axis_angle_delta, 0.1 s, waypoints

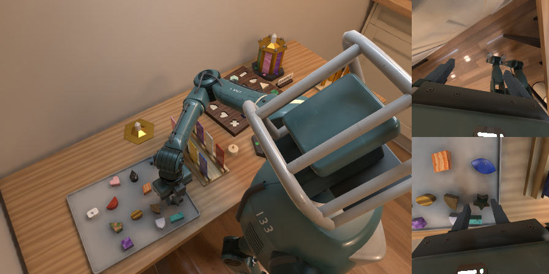R 349 -146 42, 1 0 -100, -72 -69 -1, 46. L 311 362 233, 0 0 -100, 0 -100 0, 110. Base. Camera 208 295 922, 6 -62 -78, -99 -10 0

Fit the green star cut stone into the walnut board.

right position: -0.1 -0.1 -0.9
left position: 0.0 0.0 0.0
base: 0.0 0.0 0.0
